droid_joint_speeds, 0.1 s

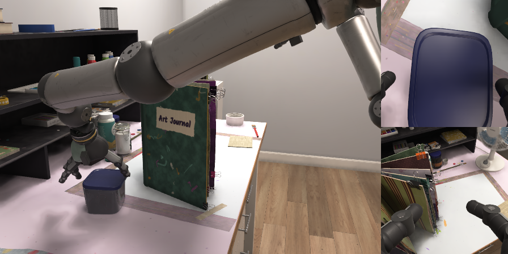R joints 28 -13 2 120 -78 -80 148, 637 -41 1193, 83 33 -44, 38 -93 1, 50, tips 0 -35 145, 23 102 129, 0 33 146, -23 102 129. L joints 49 39 -29 36 -66 -16 119, 685 439 852, 38 -30 -88, -52 -85 7, 117, tips 0 70 145, 23 -100 131, 0 -65 147, -23 -100 131. Torso joints 818. Camera -225 664 1246, 84 -47 -28, -49 -87 0

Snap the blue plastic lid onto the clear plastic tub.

[0.00, 0.00, 0.00, 0.00, 0.00, 0.00, 0.00, 0.60, 0.000, 0.000, 0.000, 0.000, 0.000, 0.000, 0.000, 0.000, 0.000, 0.000, 0.000, 0.000, -0.46, 0.19, 0.19, 0.85, 0.16, -0.16, 0.38, 0.08, 0.000, 0.000, 0.000, 0.000, 0.000, 0.000, 0.000, 0.000, 0.000, 0.000, 0.000, 0.000, 0.000]
